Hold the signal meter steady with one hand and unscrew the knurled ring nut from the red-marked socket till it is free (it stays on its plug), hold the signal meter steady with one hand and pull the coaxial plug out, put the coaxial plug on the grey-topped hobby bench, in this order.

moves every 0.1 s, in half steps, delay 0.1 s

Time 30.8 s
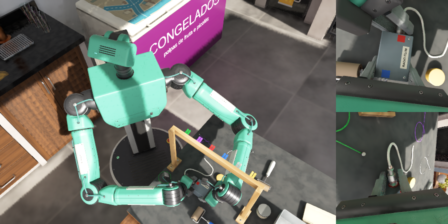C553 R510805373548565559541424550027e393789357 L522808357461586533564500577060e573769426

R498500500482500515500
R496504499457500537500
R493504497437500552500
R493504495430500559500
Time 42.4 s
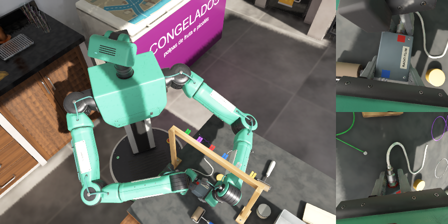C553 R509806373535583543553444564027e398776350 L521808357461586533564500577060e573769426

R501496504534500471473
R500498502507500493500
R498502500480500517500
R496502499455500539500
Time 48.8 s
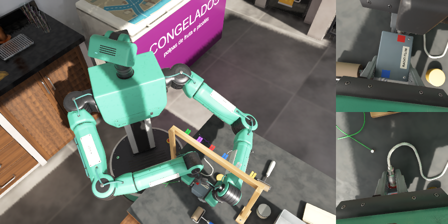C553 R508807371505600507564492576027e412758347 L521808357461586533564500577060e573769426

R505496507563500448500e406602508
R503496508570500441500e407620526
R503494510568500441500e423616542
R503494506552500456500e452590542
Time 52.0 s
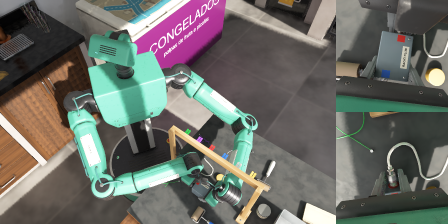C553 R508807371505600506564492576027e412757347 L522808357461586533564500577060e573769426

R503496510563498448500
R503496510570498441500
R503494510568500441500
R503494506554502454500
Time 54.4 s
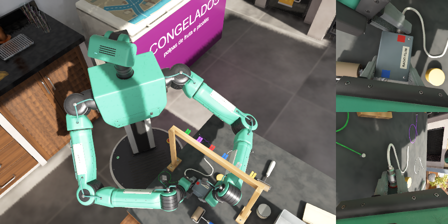C553 R509805373550563560540422548017e391783352 L522808357462586533564500576060e573769426

R492504499439500552500
R490504498430500559500
R488502498432500557500e602398493
R490500498446500545500
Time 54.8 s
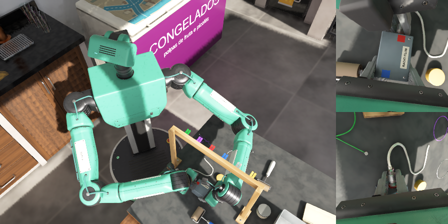C553 R509806372524593529560463571017e403765346 L522808357461586533565500576060e573769426

R490500500464500530500
R492500501482500515500
hold
hold
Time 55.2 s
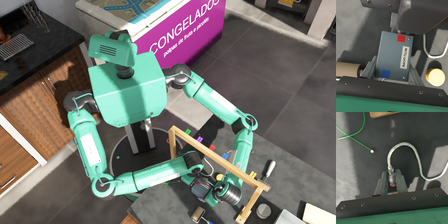C553 R508807371500600500564500577017e417753348 L521808357462586533565500576060e573769426

R498498502513500490510
R500498502527498478500
R503498504547498463500
R505498509563500448500
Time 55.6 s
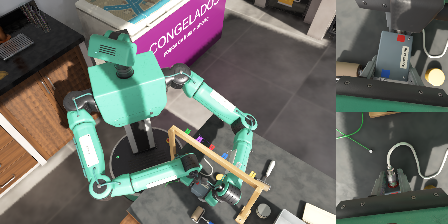C553 R508807372512598514563482576027e407761346 L521808357461586533564500577060e573769426

R503496510570500441500
R503494508568500443500
R503494504554500455500
R501496504534502471473
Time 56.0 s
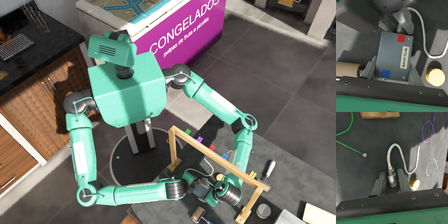C553 R509806373546568557544427552027e391783352 L521808357461586533564500576060e573769426

R500496502505502493500
R498500500480500515500
R498502498457500537500e544430467
R495504497439500552500
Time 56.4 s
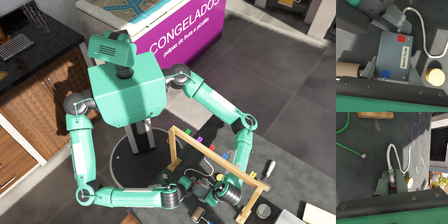C553 R509806373548566558542425551017e391782352 L521808357461586533564500576060e573769426

R493504495432500559500
R493502493432500557500
R493500493446500545500
R495498495466500527510
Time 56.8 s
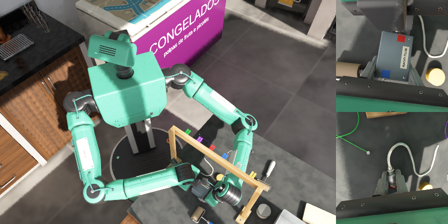C553 R508807372513598517563479575017e409759346 L522808357461586533565500576060e573769426

R496498499494500503500
R499498504520500483500
R501498506545498463500
R503496510563498448500
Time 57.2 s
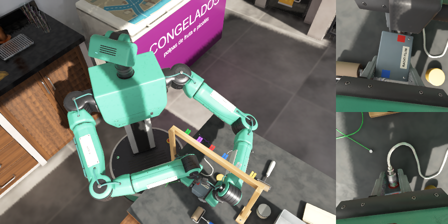C553 R508807371508599509564488576027e412756347 L522808357461586533564500577060e573769426

R503494510570500441500
R503494508568500441500e421624542
R503494506554500454500
R501496504534502471473
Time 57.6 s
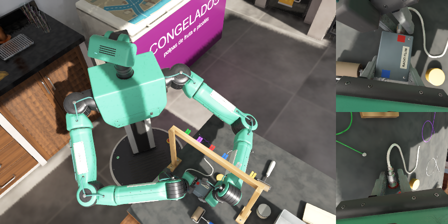C553 R509806373546568557544427553027e391783353 L522808357462586533564500576060e573769426

R500498502507502493500
R498502500482500515500
R496504499455500537500
R493504497437500554500
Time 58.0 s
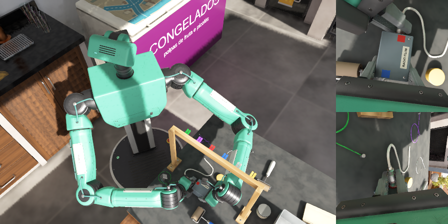C553 R509806373548565558542424550017e391783352 L522808357462586533564500576060e573769426

R493504495430500559500
R493502493434500556500
R493500493448500544500
R493498495468500527510
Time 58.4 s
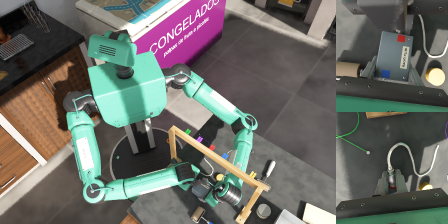C553 R508807372509599512564485576017e413755347 L522808357461586533565500576060e573769426

R496498499492500503500
R499498504520500483500
R501498508545498463500
R503496510563498448500
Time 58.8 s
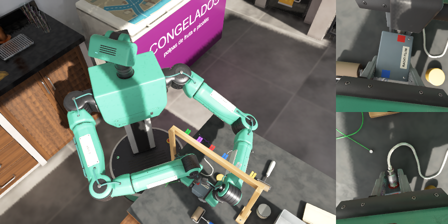C553 R508807372511598514563482575027e407759346 L522808357462586533564500576060e573769426

R503494510570500441500
R503494508568500441500e421624540
R503494506554500454500e450602544
R501496504532502471473
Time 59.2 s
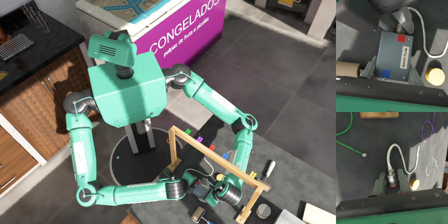C553 R509806373546568557544427552027e391783352 L522808357462586533564500576060e573769426

R500498502505502493500
R498500500482500515500
R496502499457498537500
R493504497439500554500
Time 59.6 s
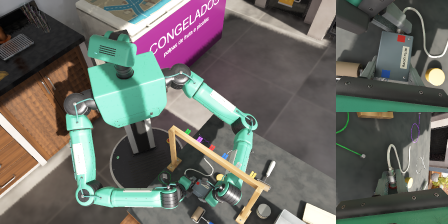C553 R509806373546570555545428554017e394777349 L522808357461586533564500577060e573769426

R493504495432500559500
R493502493432500557500
R493498493446500543500
R495498495465500525510
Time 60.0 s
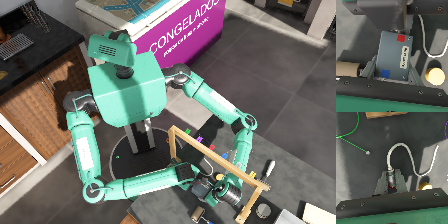C553 R508807372513598517563478575017e409758346 L522808357461586533565500576060e573769426

R498498498494500503500
R498498502520500483500
R499498506545498463500
R503496510563498448500
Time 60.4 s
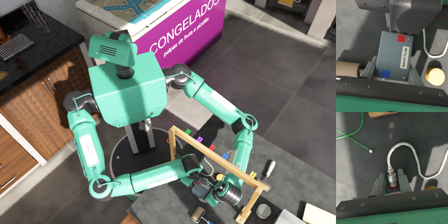C553 R508807372511598514563482576027e407759346 L522808357462586533565500576060e573769426

R503494510570500441500e404624522
R503492510568500441500
R503494506554500454500
R501496504534502471473
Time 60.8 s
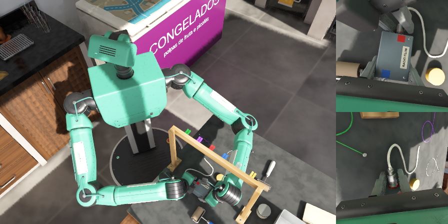C553 R509806373546568557543427552027e391782352 L522808357462586533565500576060e573769426

R500498502505502493500
R498502500480500517500
R496502501457498537500
R492504499439500552500
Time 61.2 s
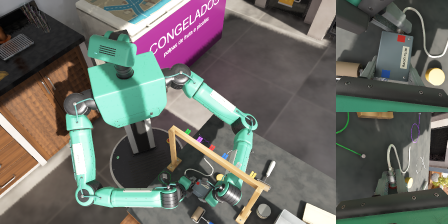C553 R509806373545570555545429554017e394777349 L522808357462586533564500576060e573769426

R490504498432500557500
R489502496432500557500
R489500496446500545500
R491498497464500530500
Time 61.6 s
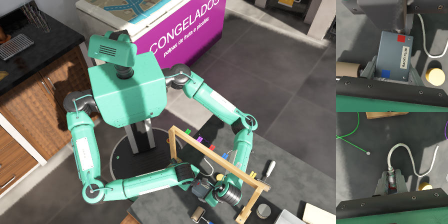C553 R508807372509599512563485576017e413754346 L522808357461586533565500576060e573769426

R494498499482500515500
hold
hold
R498498502511500490510
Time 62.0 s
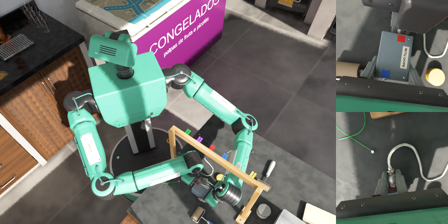C553 R507807371500600500564500577017e417751347 L522808357462586533564500576060e573769426

R502498502527500478500
R505498505547500461500
R505496509561498448500
R503494510568498443500
